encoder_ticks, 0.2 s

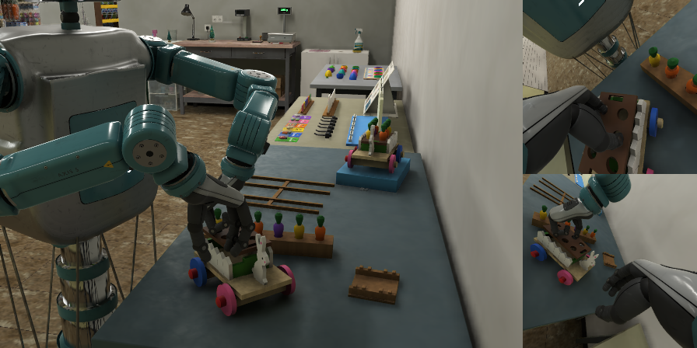R joints 65 43 -48 86 86 -76 -31, 540 -211 1042, 0 1 -100, 45 90 1, 30, tips 15 25 124, 24 69 125, 6 69 125. L joints 82 9 -90 78 97 -84 -92, 433 4 950, 31 8 -95, 88 35 32, 16, tips 15 -22 124, 16 -63 124, 6 -44 70. Torso joints 363. Base. Camera 930 -806 1403, -45 84 -32, 88 47 0
2793,2538,1496,3029,3026,1188,1692,30,15,25,124,24,69,125,6,69,125,2983,2152,1025,2935,3148,1095,1001,16,15,-22,124,16,-63,124,6,-44,70,363,0,0,2048

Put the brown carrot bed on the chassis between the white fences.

2793,2537,1496,3029,3026,1188,1694,30,16,24,125,24,69,125,6,69,125,3005,2192,1056,2987,3183,1062,1029,11,15,-26,123,16,-59,123,6,-44,67,363,0,0,2048
